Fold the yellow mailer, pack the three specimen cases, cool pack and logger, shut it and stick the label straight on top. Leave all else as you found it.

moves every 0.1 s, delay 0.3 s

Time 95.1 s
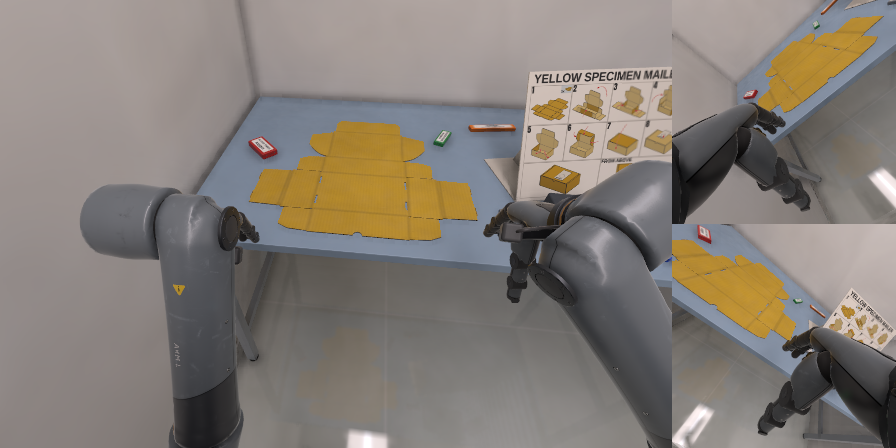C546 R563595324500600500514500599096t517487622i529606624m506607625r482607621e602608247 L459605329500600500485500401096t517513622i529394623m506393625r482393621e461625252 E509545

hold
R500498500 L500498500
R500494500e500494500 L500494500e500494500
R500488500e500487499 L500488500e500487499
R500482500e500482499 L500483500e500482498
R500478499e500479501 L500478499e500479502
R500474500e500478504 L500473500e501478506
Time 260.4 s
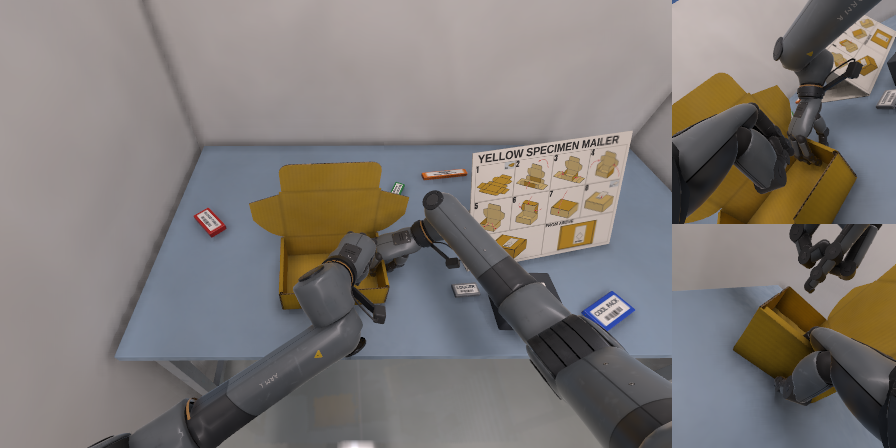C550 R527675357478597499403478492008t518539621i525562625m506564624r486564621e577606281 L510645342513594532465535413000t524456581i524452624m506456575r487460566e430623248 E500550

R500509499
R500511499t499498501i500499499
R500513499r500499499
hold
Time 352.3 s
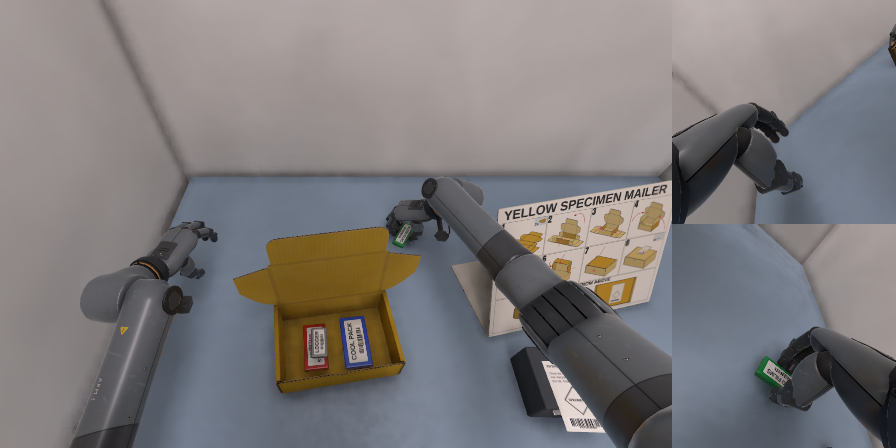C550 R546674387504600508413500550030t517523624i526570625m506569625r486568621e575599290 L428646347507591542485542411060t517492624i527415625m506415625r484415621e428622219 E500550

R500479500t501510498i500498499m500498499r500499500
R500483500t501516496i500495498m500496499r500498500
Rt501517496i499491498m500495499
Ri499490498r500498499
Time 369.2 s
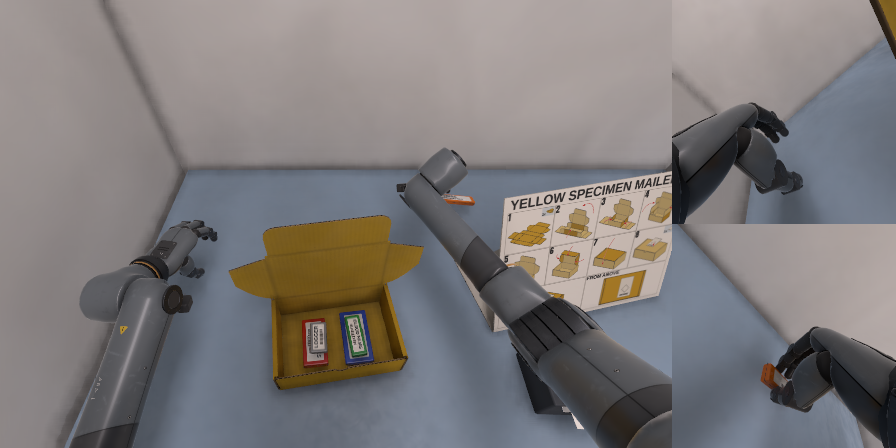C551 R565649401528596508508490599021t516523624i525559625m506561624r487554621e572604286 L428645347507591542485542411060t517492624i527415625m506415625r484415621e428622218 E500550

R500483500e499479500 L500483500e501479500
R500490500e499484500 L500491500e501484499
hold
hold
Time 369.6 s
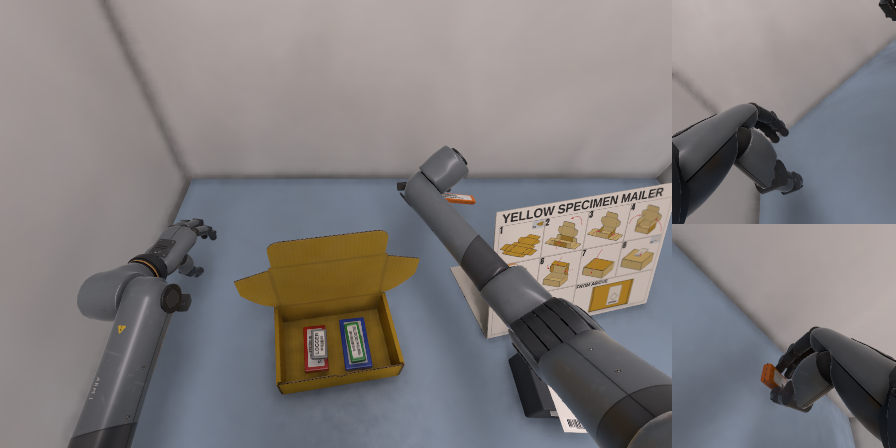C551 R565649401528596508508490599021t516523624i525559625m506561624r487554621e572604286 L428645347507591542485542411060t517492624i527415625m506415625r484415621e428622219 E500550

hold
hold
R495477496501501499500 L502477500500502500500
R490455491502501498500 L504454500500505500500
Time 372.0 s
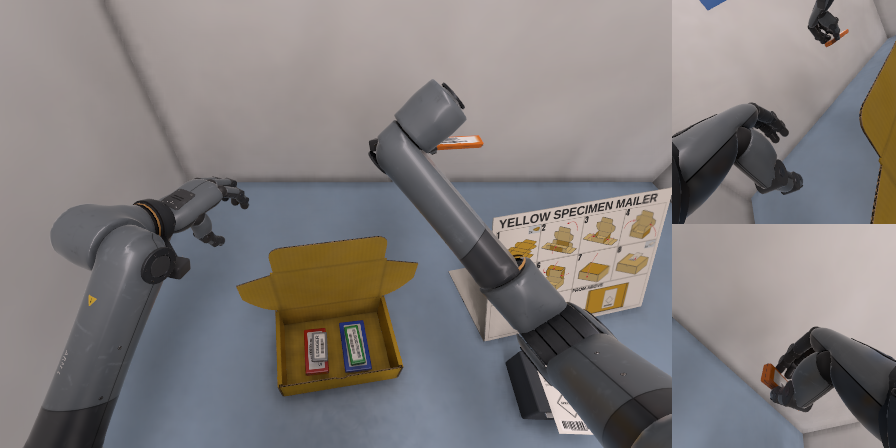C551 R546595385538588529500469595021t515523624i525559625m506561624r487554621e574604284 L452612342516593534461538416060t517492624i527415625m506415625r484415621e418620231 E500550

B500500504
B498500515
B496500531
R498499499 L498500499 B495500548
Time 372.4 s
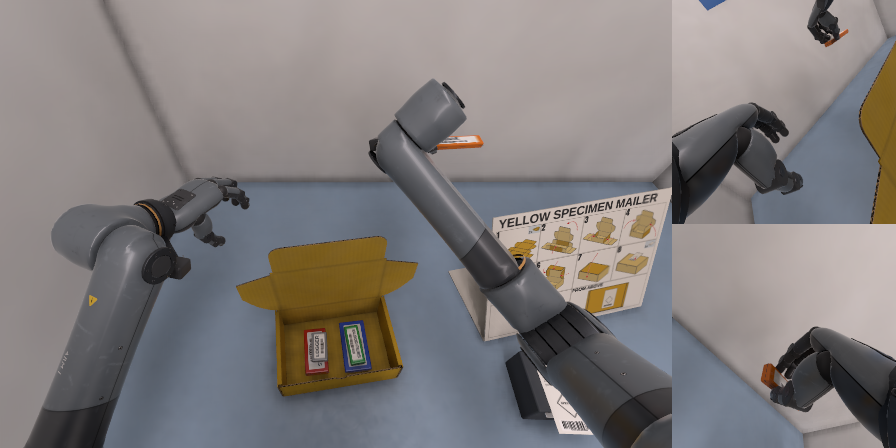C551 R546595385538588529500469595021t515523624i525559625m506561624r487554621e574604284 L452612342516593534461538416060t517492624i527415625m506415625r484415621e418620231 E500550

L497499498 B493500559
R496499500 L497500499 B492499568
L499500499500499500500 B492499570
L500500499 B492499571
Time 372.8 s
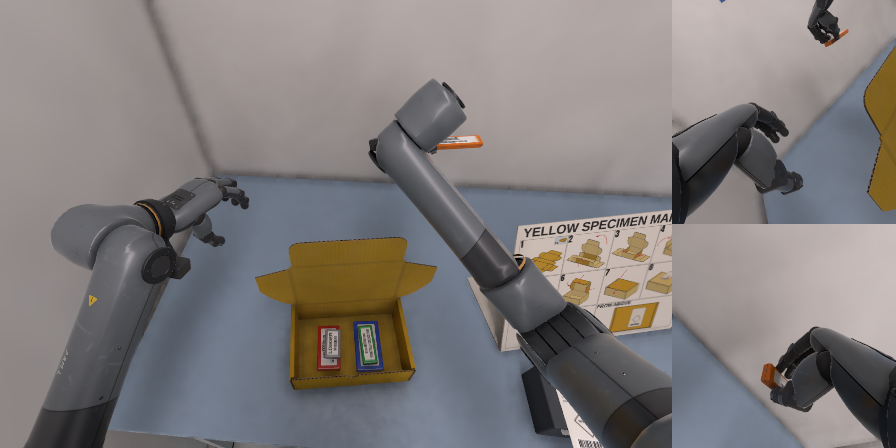C551 R546595385537588529500469595021t515523624i525559625m506561624r487554621e574604284 L451612342516593534461538416060t517492624i527415625m506415625r484415621e417620230 E500550

B492499565
B493500557
L501499500 B495500545
R502500500 B496500532
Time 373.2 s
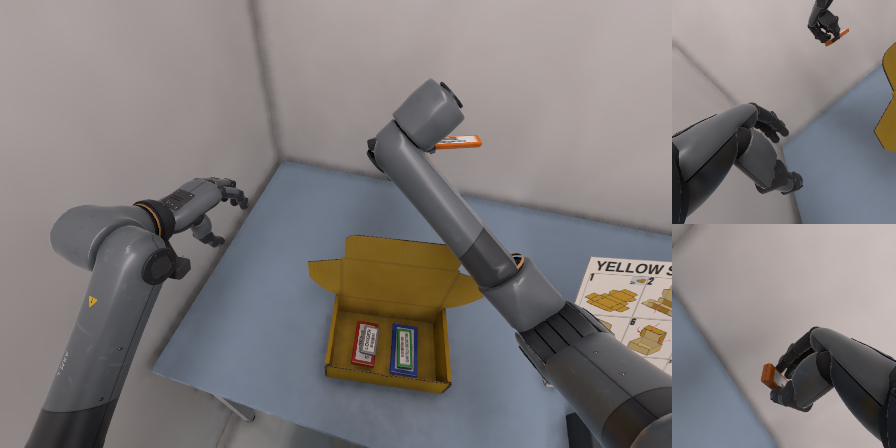C551 R546595385538588529500469595021t515523624i525559625m506561624r487554621e574604285 L451612342516593534462538416060t517492624i527415625m506415625r484415621e418620230 E500550

L502500501 B498500515
R504501500 L503500501500501500500 B494500503
B481500498
B465500499
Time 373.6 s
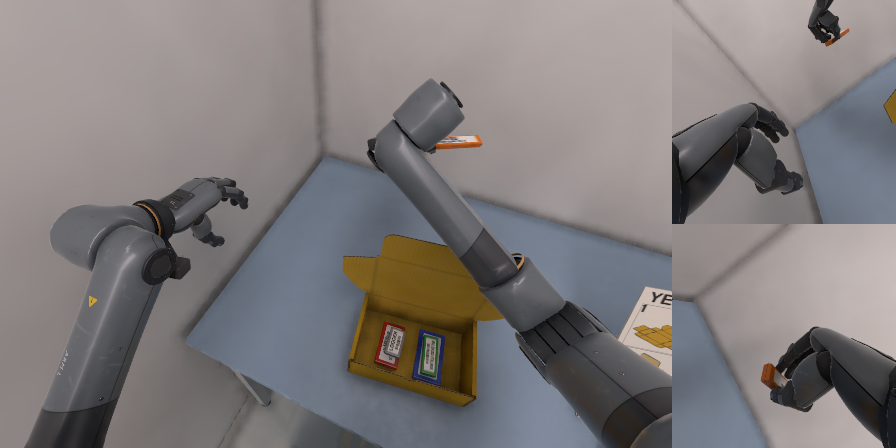C551 R546595385538588529500469595021t515523624i525559625m506561624r487554621e574604285 L452612342516593534461538416060t517492624i527415625m506415625r484415621e418620231 E500550

R499495492 B453500500
B448500500
B448500500
B456500500
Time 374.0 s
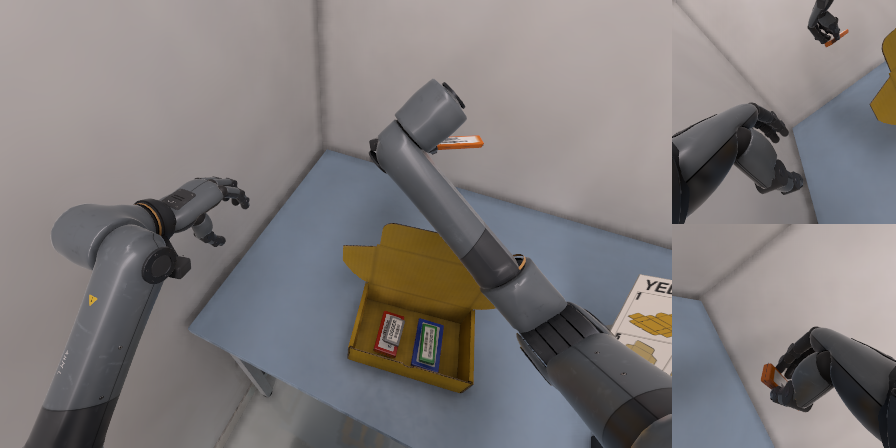C551 R546596384538588528500470595021t515523624i525559625m506561624r487554621e574604283 L452612342516593534461537416060t517492624i527415625m506415625r484415621e417620229 E500550

B468500500
Rt501511498 B484500500
B497500492
B501500477
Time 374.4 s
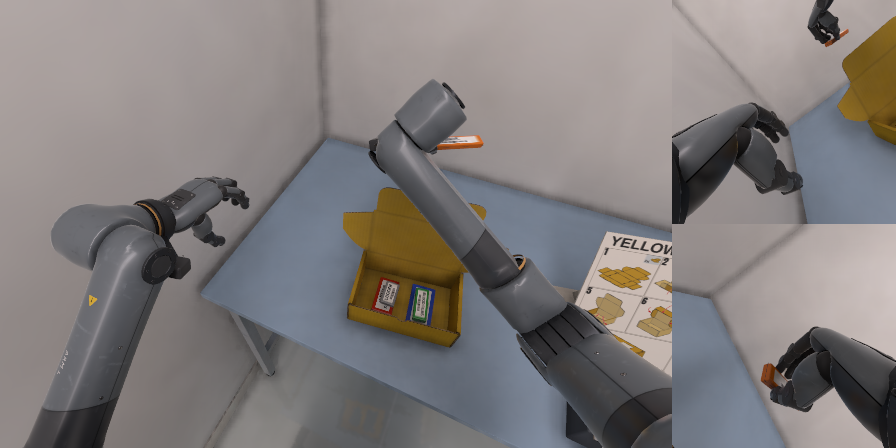C550 R546595385538588529500469595021t515523624i525559625m506561624r487554621e574604286 L452611343516592535461538416060t517492624i527415625m506415625r484415621e418620232 E500550

R501502503 B501500458
R504500499 L503499500 B500500444
B500500437
B500500438
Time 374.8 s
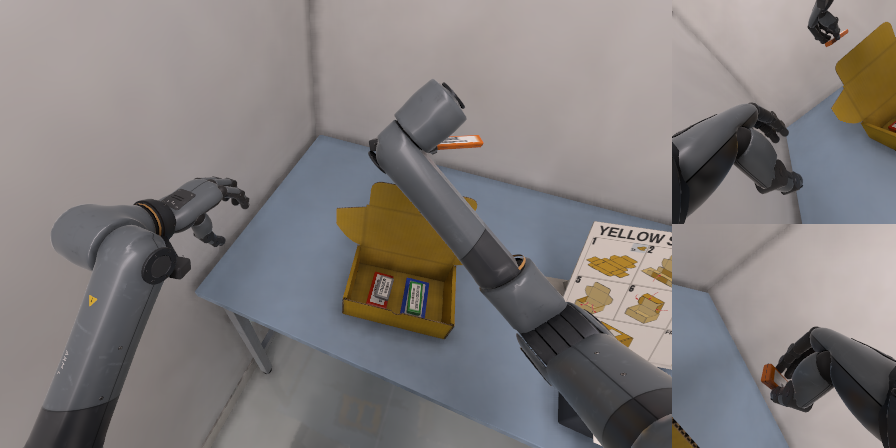C551 R547596385538588528500469595021t515523624i525559625m506561624r487554621e574604285 L452612342516593534461538416060t517492624i527415625m506415625r484415621e418620228 E500550

B500500446
B500500461
B500500480
R498499499 L498500499
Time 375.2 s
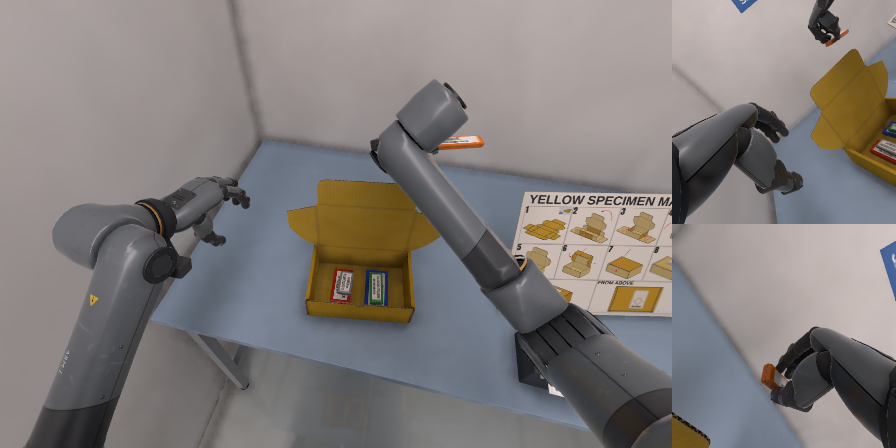C551 R547596385537588529500469595021t515523624i525559625m506561624r487554621e573604285 L452612342516593534461538416060t517492624i527415625m506415625r484415621e417620230 E500550

R497499499 L498500498
hold
hold
R501500501
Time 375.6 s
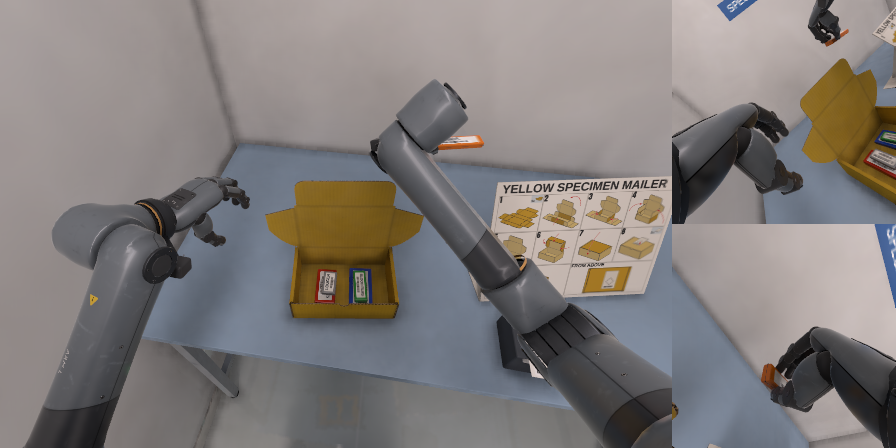C550 R546595385537588529500469595021t515523624i525559625m506561624r487554621e574604284 L452612342516593534461538416060t517492624i527415625m506415625r484415621e418620231 E500550

hold
hold
hold
R488499479 L493510498500501500500
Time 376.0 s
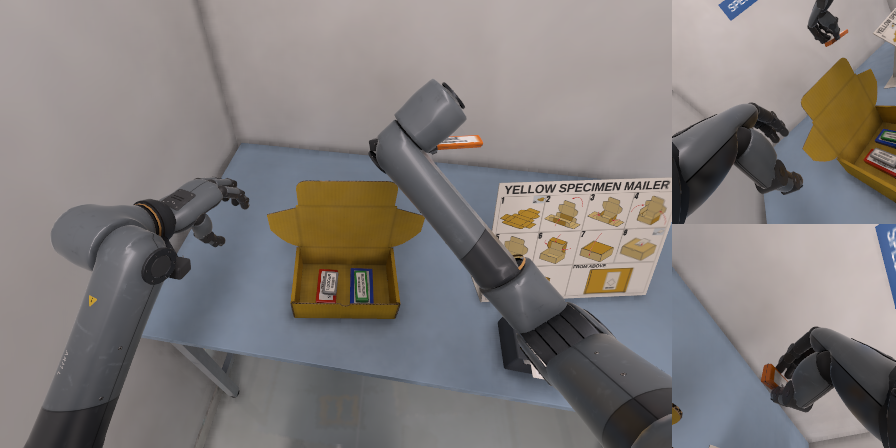C551 R546595385538588529500469595021t515523624i525559625m506561624r487554621e574604284 L452612342516593534461538416060t517492624i527415625m506415625r484415621e418620230 E500550

R476499459500500501500 L488520497499503501500
R470498450t501512498 L485524495498504501500
R470498450500500501500t502514497i499489496m500497499 L485523495499504500500
R471499451t502516497 L486525496499503500500
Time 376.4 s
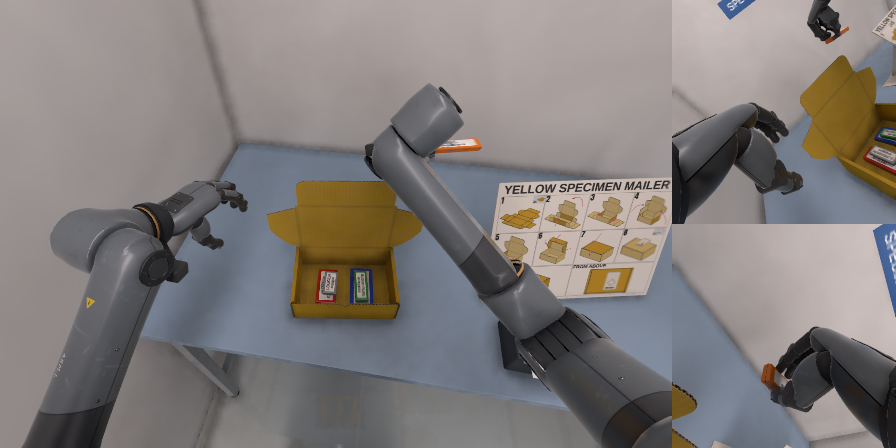C551 R541595376537588529500469595021t515523624i525559625m506561624r487554621e573607281 L449616341516593533459537417060t517492624i527415625m506415625r484415621e416619227 E500550

R471501453499500501500t502516496i499488495m500496498e490510488 L488525497499504501500
R469508457498501501500e488509490 L489526496499506501500
R466517463498502500500e484508490 L490526494499509501500
R465530478496504498500e480506494 L491527493499512500500
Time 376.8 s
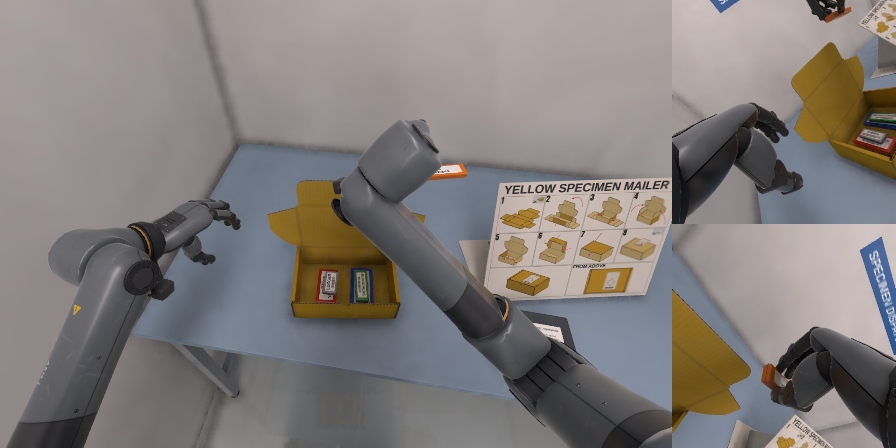C551 R527595353535589529500469595020t514523624i525559625m506561624r487554621e569613274 L443628340517594530453535419060t517492624i527415625m506415625r484415621e413617223 E500550

R466541494494506497500e477504498 L492526494500513500500
R468547504494507496500e475502501 L493527494500513500500
R470549507494507497500e474500501 L494527494500514500500
R472549507495507497500e473498501 L495527493500514500500
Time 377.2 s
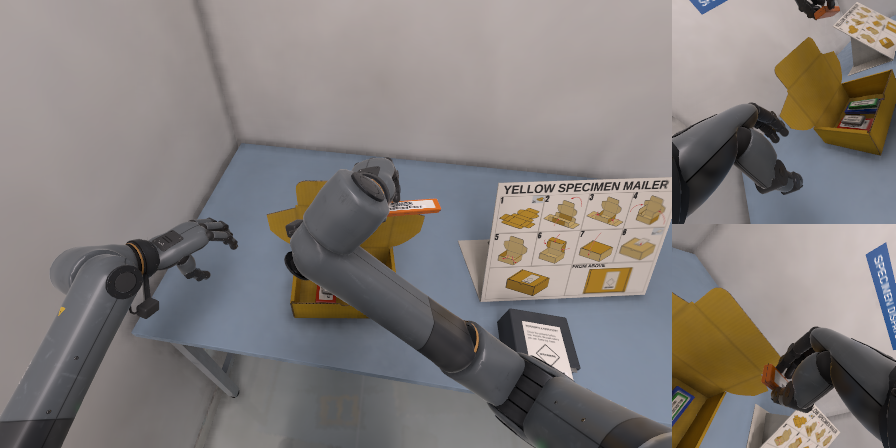C550 R513609346540589521506474596020t514523623i525558625m506561624r487554621e562616272 L440640337522594526439534429060t517492624i527415625m506415625r484415621e407613221 E500550

R473548506495507497500e473497502 L495524493500513500500
R476550505496506497500 L497515495500508500500
R480552505497504498500e483496504
R488554503498502499500t504516497i499489496e494497504
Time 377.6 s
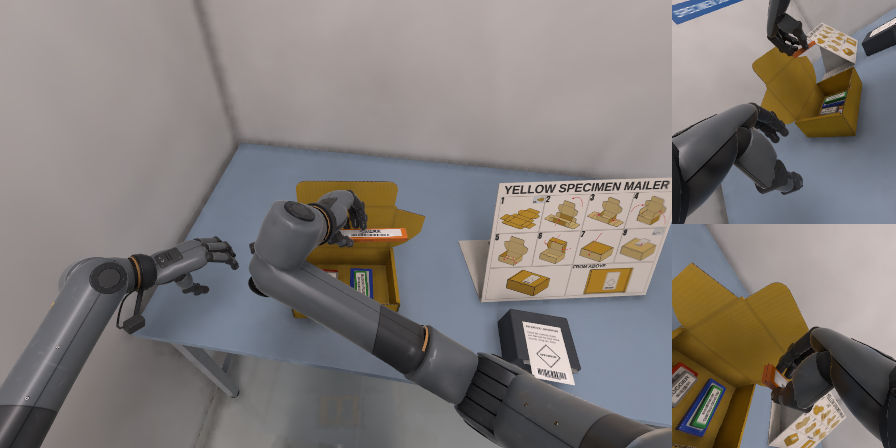C551 R502628348546588511515480597020t514523623i525558625m506561624r487554621e550615272 L438650334526594522427534441060t517492624i527415625m506415625r484415621e403611223 E500550

R497555501e499500499
R500556500e501500499
R500552500e500499502
R500532500e500499502
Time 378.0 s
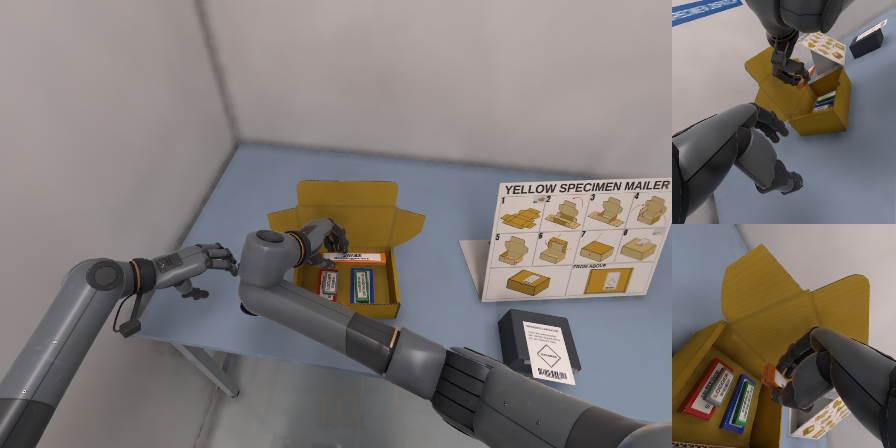C551 R497655349549587506519483597020t516523624i525559625m506561624r487554621e545614273 L437651333527594521426534443060t517492624i527415625m506415625r484415621e402611223 E500550

R500511500
hold
Rt501511498i499491497m500498499
R500501499500500501500
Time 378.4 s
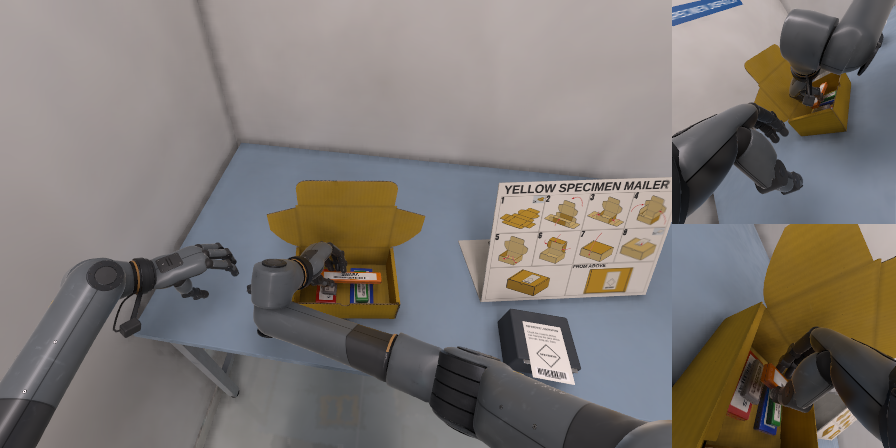C551 R497666349549587506518483597021t516523624i525559625m506561624r487554621e544613274 L438651333527594521426534442060t517492624i527415625m506415625r484415621e403611223 E500550

R500509500500500503500
R501516500500500504500
R502515499500500503500
R501509499
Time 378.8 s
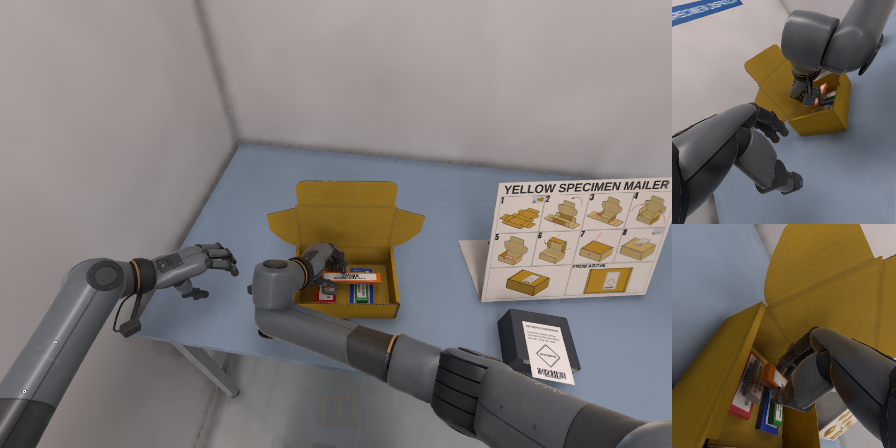C551 R497668349547588506519483597021t515523624i525559625m506561624r487554621e545614273 L437651333527594521426534442060t517492624i527415625m506415625r484415621e403611223 E500550

R500504500
Rt502512498i499490497m500497499
Rt503514497i499489496m500496499
Rt503515497i499488496
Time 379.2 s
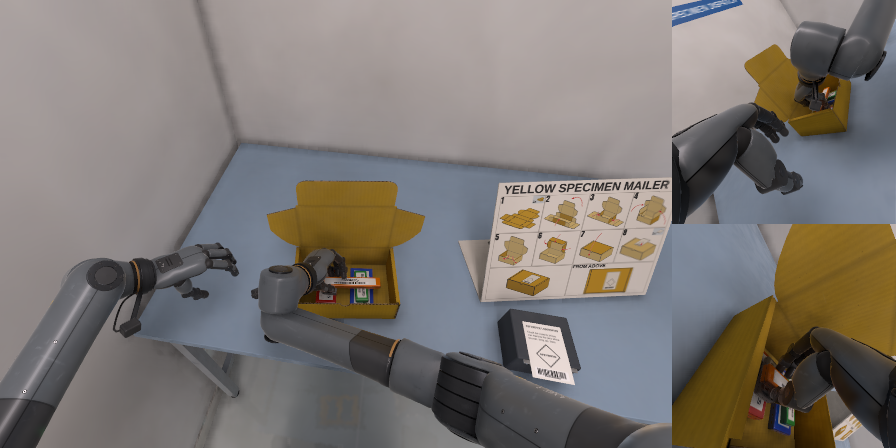C550 R497672349544589506519484597021t515523624i525559625m506561624r487554621e545614273 L437651333527594521426534442060t517492624i527415625m506415625r484415621e402611224 E500550

Rt502512498i499491497 Lt500497500i500503500m500503500r500503500
Rt501504499i500497499m500499499 Lt500491500i499508500m500508500r501508500
R501501500t500499500i500501500m500501500r500501500 Lt500488500i499512500m500512500r501512500
Rt500499500i500501500m500502500r500502500 Lt500489500i499510500m500511500r501510500
Rt500498500i500502500m500503500r500503500 Lt500497500i500502500m500501500
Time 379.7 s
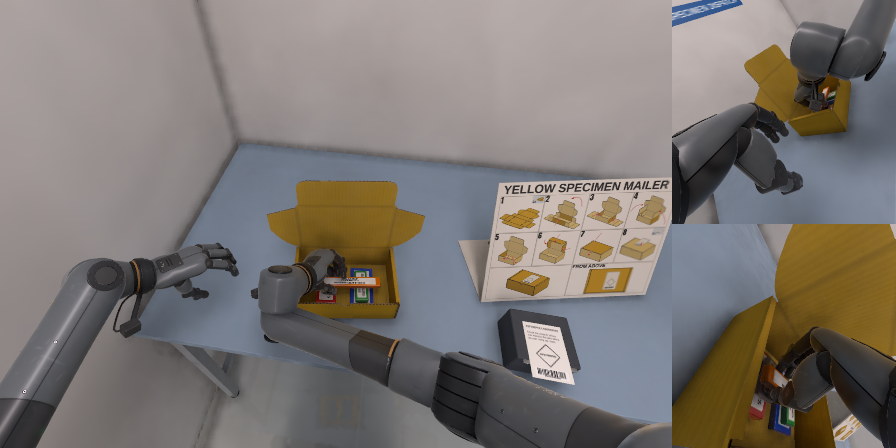C550 R497672349544589506519484597021t515523624i525559625m506561624r487554621e545614273 L437651333527594521426534442057t517490624i527417625m506416625r484417621e402611224 E500550

R500500500t500497500i500502500m500503500r500503500 Lt500501500i500501500m500501500
R500496500t501494500i501507499m500506500r499507500 Lt500501500
R501477500t502490500i501515500m500511501r499516500 Lt500495499i500504499m500504499
R502455499500499501500t502495500i501513500 Lt500498500i500502500m500502500
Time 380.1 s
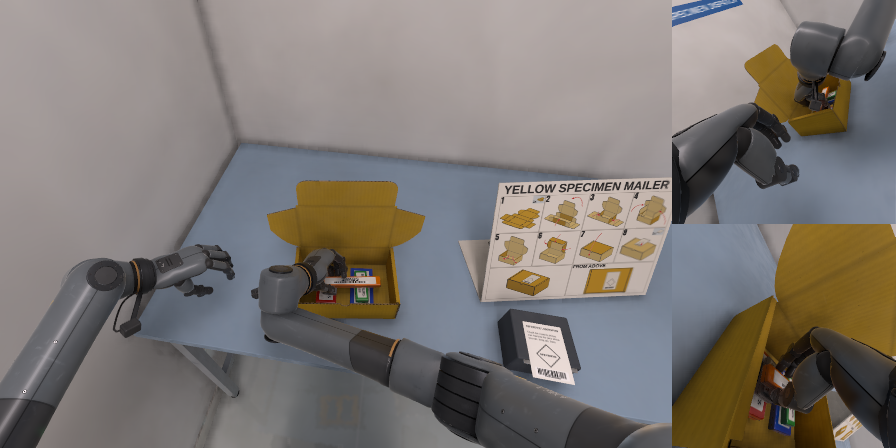C551 R497672349544589506519484597025t514521623i525561625m506564624r487556621e545614272 L438651333527594521426534442037t517480624i526426625m506426625r485428621e403611223 E500550

R507446495503495506500t501500500 Lt500497500
R513445491506490510500t501504500r499506500e545507491 Lt501492499i500504500m500502500
R519445488508486513500m500501500e554506486 Lt500498500i500501500m500501500
R519446489508485515500e552502484 L504500500500502500500t500502500i500499500
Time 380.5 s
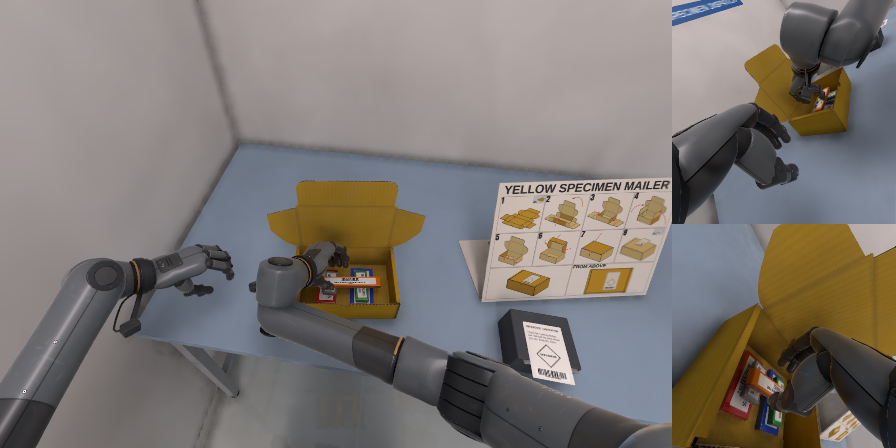C551 R498656348540591509516483597045t516514623i526576625m506575624r485572621e552616272 L438651333527594521426535442033t517478623i526429625m506429624r485428621e403611223 E500550

R515446495508489513500e537498489 L521501500500511500500m500499500
R509445503508493510500e521496498 L538502501500520500500
R504446509507495509500e510495506 L547503502499524500500
R502447514507497508500e503494512 L549502502499524501500
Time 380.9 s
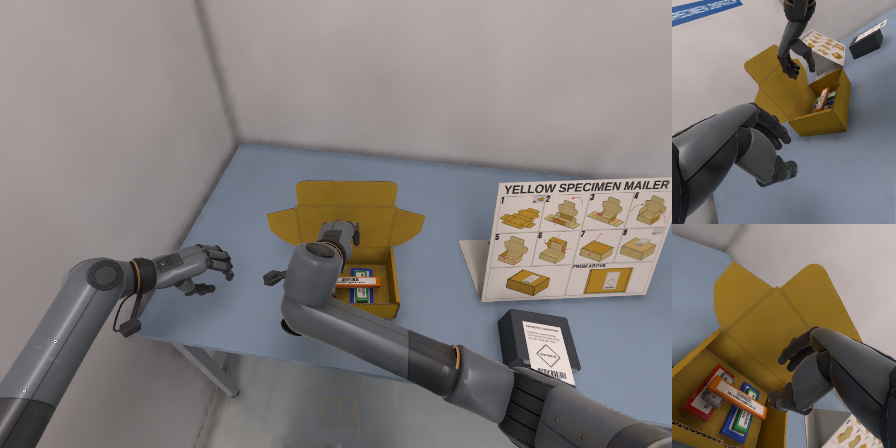C550 R503636345520595524503475597042t517517623i526576625m506575625r485576621e572617267 L439651333528594520424535445030t517476623i526430625m506430624r485428621e402611226 E500550

R502450520507498507500e499492516 L549502501500525501500
R501455527507498506500e496489520 L548503501500524500500
R500469539505499504500e494487523 L540511505500520499500
R499483546504499501500e493486524 L530517509500515500500
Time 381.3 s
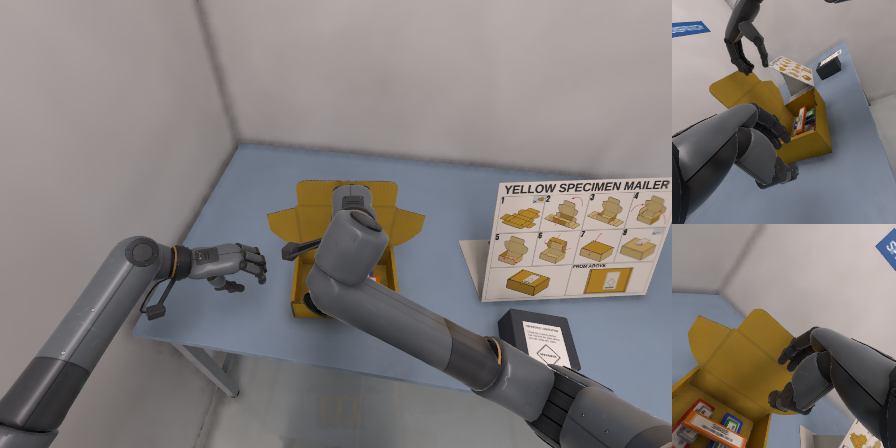C551 R505612349505593535500464593042t517517623i526576625m506575625r485576621e574614271 L460652333532594509409534475033t517478623i526429625m506429624r485428621e404612242 E500550

R499494532 L516513507500508500500
R500498512
hold
hold
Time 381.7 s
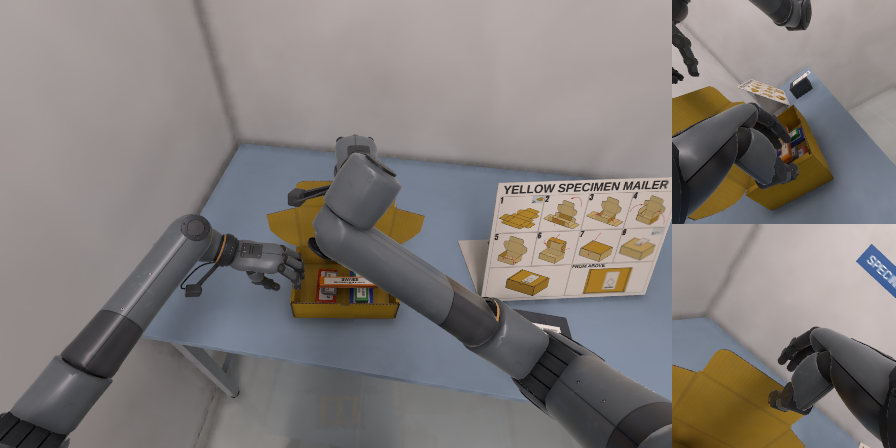C551 R505600367501591541500459591042t517517623i526576625m506576624r485576621e571609279 L475658335534594499406534501033t517478623i526429625m506429624r485428621e410613255 E500550

hold
hold
R500502502 L500502502
R500503501 L499501502
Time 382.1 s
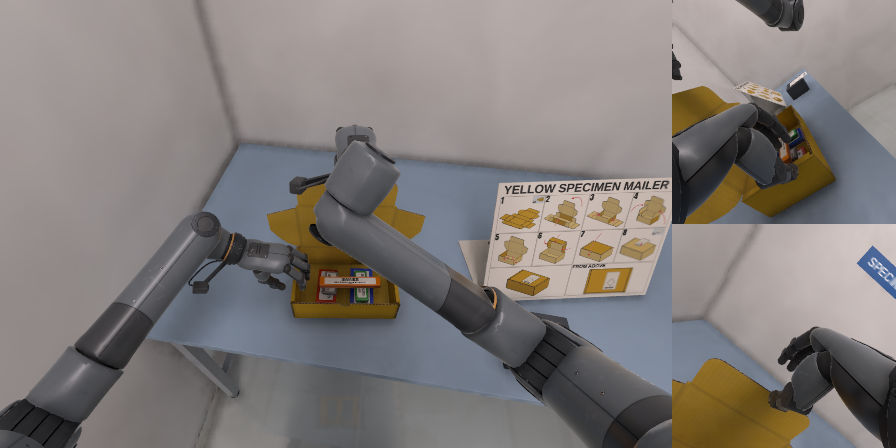C550 R505600367500591542500458591042t517517623i526576625m506576624r485576621e572609281 L475657336534594500406534501033t517478623i526429625m506429624r485428621e410613257 E500550

L500500501
R500500500
hold
hold
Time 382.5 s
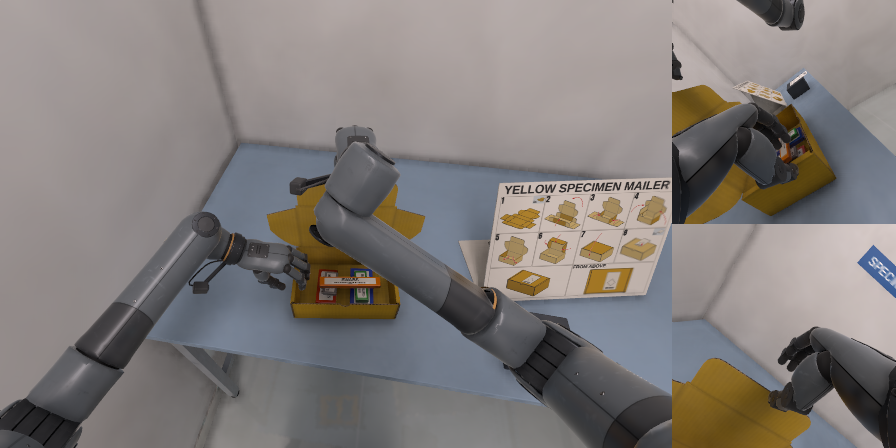C551 R505601367500591542500458591042t517517623i526576625m506576625r485576621e572609280 L475658336534594500406534501033t517478623i526429625m506429624r485428621e411613257 E500550

R500513499 L500512500
R500526498 L500524500
R500532499 L500529500
R500529499 L500526500
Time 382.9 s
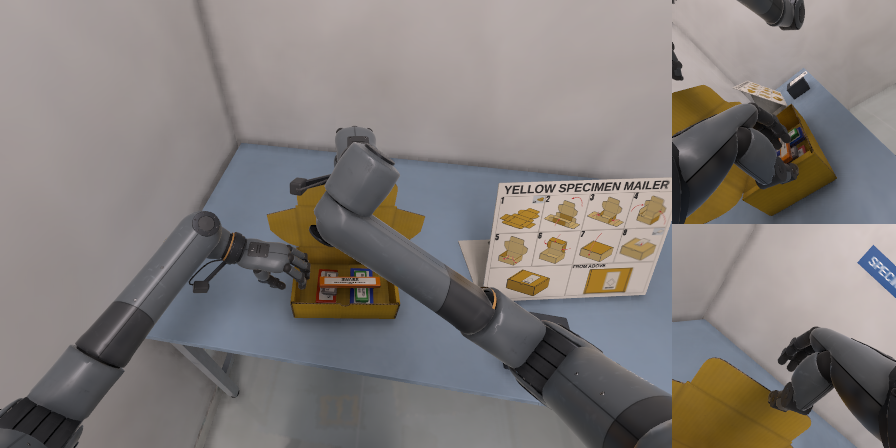C551 R505603367500591542500458591042t517517623i526576625m506576625r485576621e572609279 L475660336534594500406534501033t517478623i526429625m506429624r485428621e411613257 E500550

R501519499500501500500 L500517500
hold
hold
hold
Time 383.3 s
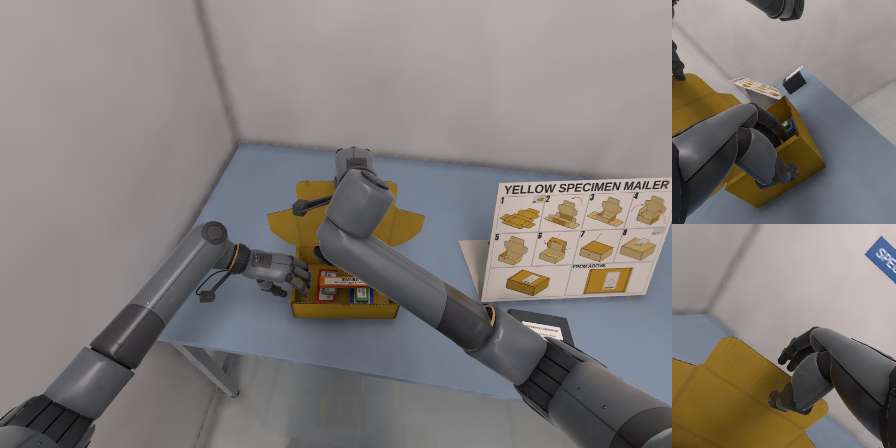C551 R505614367501591542500458591042t517517623i526576625m506576625r485576621e573612274 L475670336534594500406534501033t517478623i526429625m506429624r485428621e414614257 E500550

R500500500
hold
R500499499 L500500499
hold
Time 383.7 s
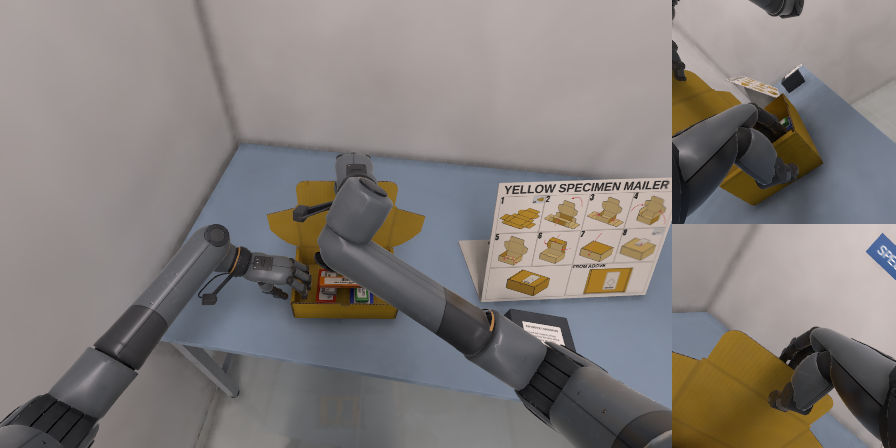C551 R505614367501591542501458591042t517517623i526576625m506576625r485576621e573612274 L475670336534594500406534501033t517478623i526429625m506429624r485428621e414614258 E500550

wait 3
Rt500505500i499494500m500495500r500495500 Lt500495500i500505500m500505500r501506500
hold
Rt500505500i499494500m500495500r500495500 Li500505500m500505500r501506500
Rt500504500i499493500m500495500r500495500 Lt500497500i500505500m500505500r501506500
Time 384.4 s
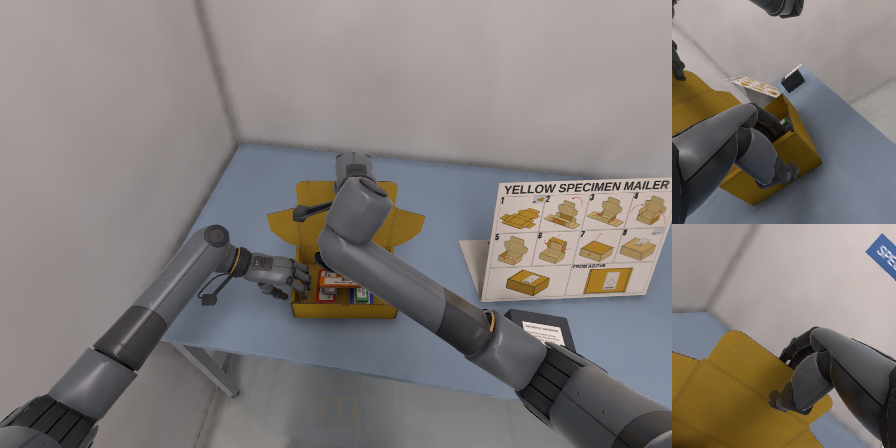C551 R505614367501591542501458591042t517517623i526576625m506575624r485576621e573612274 L475670336534594500406534501032t517478623i526429625m506429624r485428621e414614257 E500550

Rt500504500i499493500m500495500r500495500 Lt500497500i500505500m500505500r501506500
Rt500504500i499493499m500495500r501494500 Lt500497500i500505500m500505500r501506500
Rt500504500i499493499m500495500r501494500 Lt500497500i500505500m500505500r501506500
Rt500504500i499494500m500495500r501494500 Lt500496500i500505500m500505500r500501499
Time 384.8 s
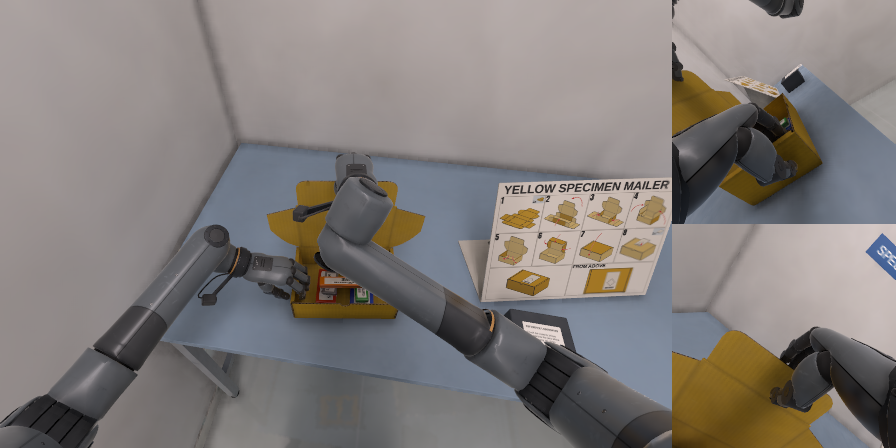C551 R505614367501591542501458591026t517524623i525566625m506567625r486568621e573612274 L475670336534594500406534501019t517472623i525437625m506437625r486438621e414614257 E500550

Rt500504500m500495500r501494500 Lt500496500i500505500m500505500
Rt500504500i500495500m500495500r501494500 Lt500496500i499505500m500505500
Rt500505500i499494500m500495500r501494500 Lt500498500i500501499m500500499
Rt500505500i499494500m500495500r501494499 Lt501491497i500506497m500503498r500501500
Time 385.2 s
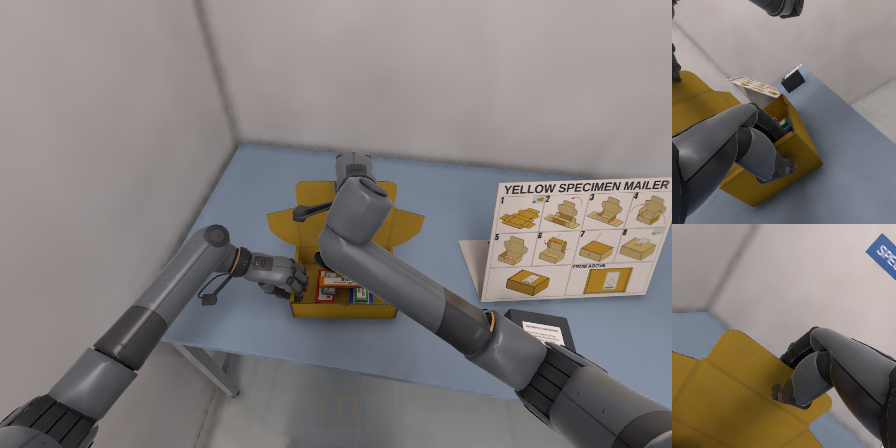C551 R505614367501591542501458591016t517528624i525559625m506562625r486561621e573612274 L475670336534594500406534501010t517469623i524442625m506442625r486440621e414614257 E500550

Rt500505500m500495500r500495499 Lt502480493i499512495m500506497r500502499
Rt500505500m500495500 Lt503473489i499516493m500509496r500503499
Rt501510497i499493497m500498499 Lt503475490m500509496r500503499
Rt502520492i499487494m500497497r500498499 Li499516494m500510496
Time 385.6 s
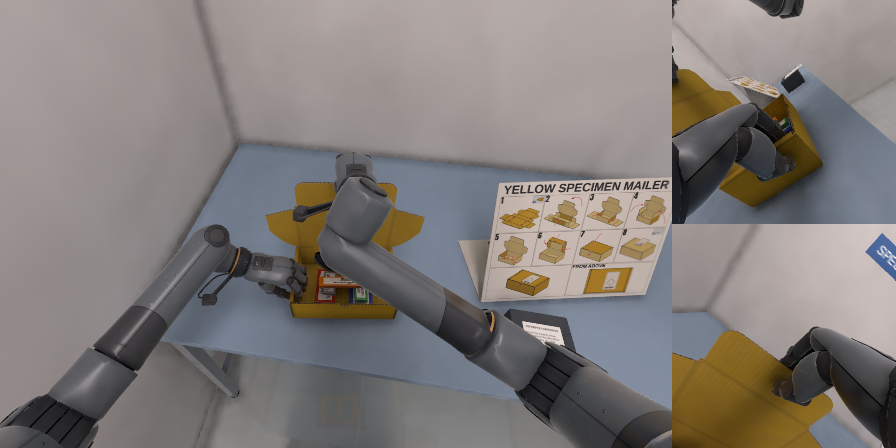C551 R505614367501591542501458591005t517533624i524553625m506556625r487554621e573612274 L475670336534594500406534501007t517466623i524443624m506443625r486440621e414614257 E500550

Rt504528487i499483492m500495496r500496498
Ri499485493 Lt504475489i499516493
Ri499484493m500494498 Lr500503499
Rt504526489i499483493
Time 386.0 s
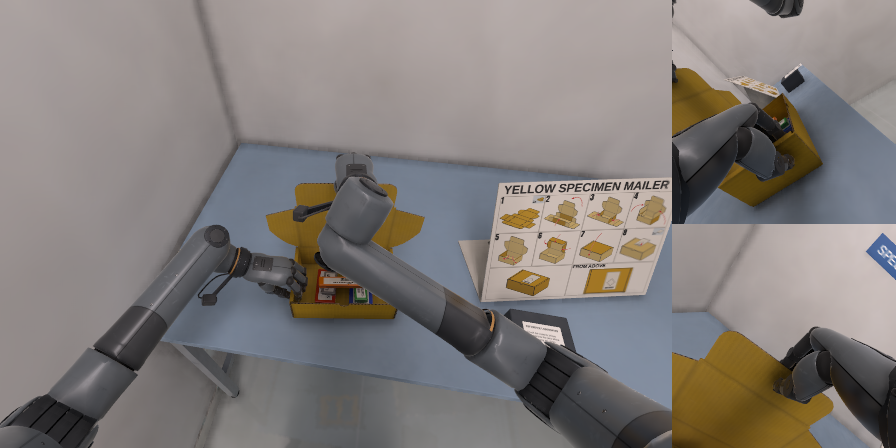C551 R505614367501591542501458591000t517536623i524551624m506552623r487553621e573612274 L475670336534594500406534501005t517465623i524444625m506444625r486441620e414614257 E500550

hold
Rm500495497
R500499500 L500500499
L500502499
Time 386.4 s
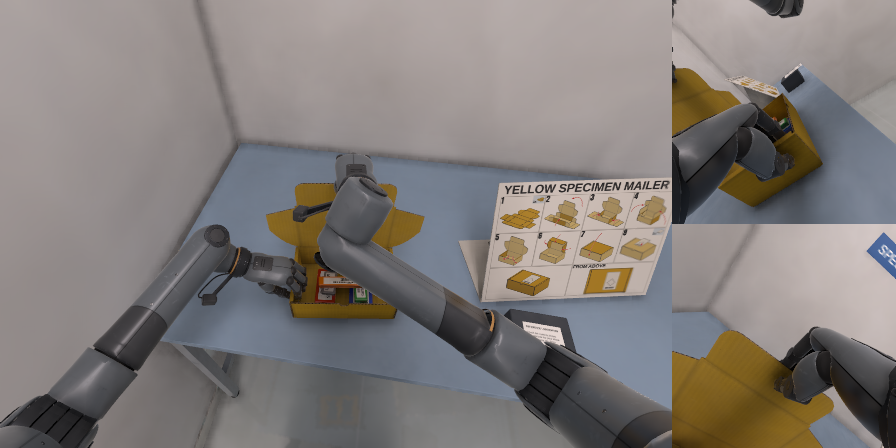C551 R505614367501591542501458591000t516536623i524550625m506551624r487553621e573612274 L475670336534594500406534501004t517465623i524444625m506444625r486441620e414614257 E500550

hold
L500502499
R500500495507500500500
R500502487517500500500e516506482
R500504481521500500500e520507477
